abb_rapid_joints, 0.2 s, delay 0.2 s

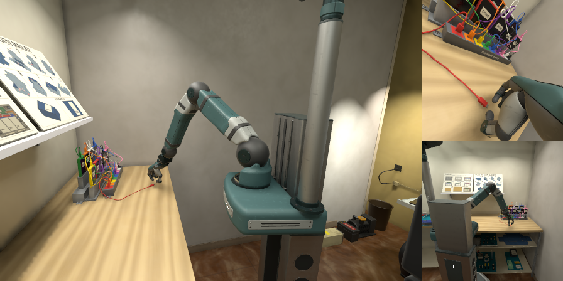R joints 45 47 104 -9 -6, 491 -417 23, -2 -7 -100, 76 -64 3, 12, tips 17 28 107, 18 66 108, 6 44 74. Torso joints 650. Base. Camera 251 696 501, -6 -98 -20, -100 6 3
MoveAbsJ [45.1,46.7,103.6,-9.1,-6.2], vmax, fine, tool0;
g_MoveTo 11.9;
Set_thumb [17.3,27.9,106.5];
Set_index [17.8,65.9,107.9];
Set_middle [6.3,43.7,74.1];
Set_torso [649.6];
Set_base [0.0,0.0,0.0];

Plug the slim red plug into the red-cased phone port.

MoveAbsJ [44.6,47.8,102.3,-9.0,-6.3], vmax, fine, tool0;
g_MoveTo 11.2;
Set_thumb [17.2,28.9,105.5];
Set_index [17.8,64.9,106.9];
Set_middle [6.3,43.3,73.6];
